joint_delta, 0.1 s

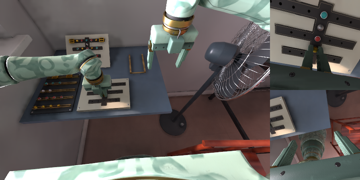R joints 104 35 -80 113 -124 125 35, 421 -127 242, 0 0 -100, 0 -100 0, 90. L joints 88 35 -99 107 -131 93 -134, 446 131 34, 0 -1 -100, 0 -100 1, 10. Torso joints 309. Base. Camera 148 -5 504, 55 -4 -83, -8 -100 0

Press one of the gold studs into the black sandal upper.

L493498497494496493501490 B500500500
